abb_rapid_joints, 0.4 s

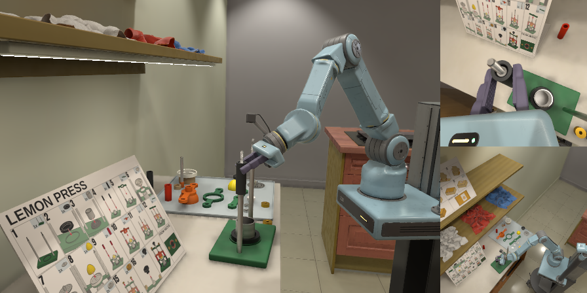R joints -18 33 24 105 68 -39 136, 625 331 255, 85 21 -49, 24 -97 0, 25. Torso joints 595. Base. Camera 733 1178 495, -6 -97 -22, -100 6 1
MoveAbsJ [-18.3,33.2,24.3,104.7,68.5,-38.8,136.4], vmax, fine, tool0;
g_MoveTo 24.8;
Set_torso [595.2];
Set_base [0.0,0.0,0.0];

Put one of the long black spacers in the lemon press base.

MoveAbsJ [-16.8,41.0,26.7,107.1,59.4,-47.5,148.5], vmax, fine, tool0;
g_MoveTo 19.2;
